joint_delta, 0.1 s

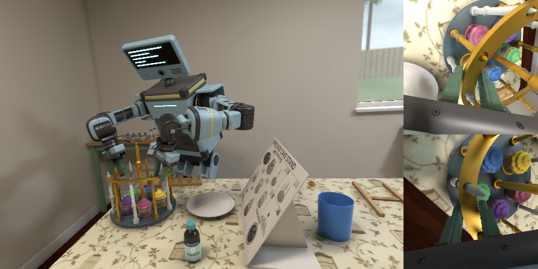R joints 101 11 -84 77 -90 75 -115, 517 49 145, -8 35 -93, 4 94 34, 26. L joints 99 56 -77 92 99 -79 -150, 527 283 173, 0 -35 -93, -6 -93 35, 26. Torso joints 436. Base. Camera 1071 851 470, -82 -55 -19, -54 84 -6

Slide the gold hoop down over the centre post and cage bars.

R499499500495502499507475 L490492491489492502509474 B500500500
